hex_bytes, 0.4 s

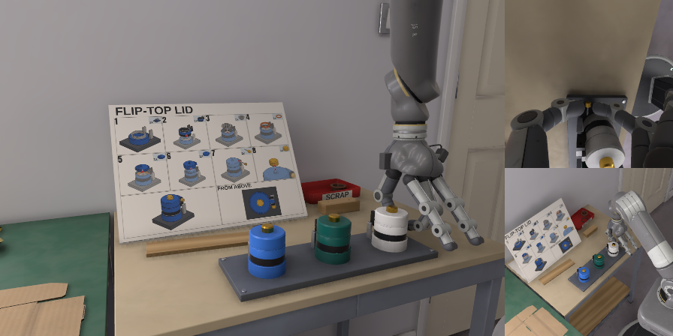R 306 271 658, 2 100 -7, 36 -7 -93, 12, tips 0 -19 158, 30 125 157, 0 16 160, -30 125 157. Base. Camera 303, 0 22 97, 100 0 0

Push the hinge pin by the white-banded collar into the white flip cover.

7EA7FC85C800800800EBA800800800800800800800800800800800800800800800
